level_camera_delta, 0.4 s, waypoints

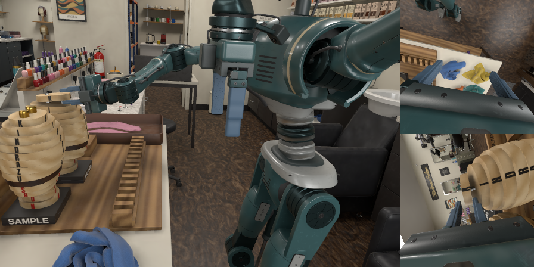R -405 222 893, -96 18 22, 17 98 -5, 26. L 47 133 461, 0 100 0, 13 0 -99, 110. Base. Camera 1324, 2 34 94, 100 -6 0

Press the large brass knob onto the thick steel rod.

R511499498500500500499 L500500500
